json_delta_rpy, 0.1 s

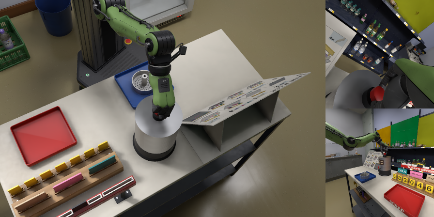R 652 -457 1112, -8 -14 -99, 84 -54 1, 14, tips 16 27 124, 15 68 125, 6 43 65, -10 41 57. Base. Camera 918 -890 2058, -24 41 -88, 76 64 9

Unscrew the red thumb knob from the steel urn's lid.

{"arm": {"rotation": {"roll": -7.0, "pitch": 2.5, "yaw": 10.0}, "grip": 0.01}}
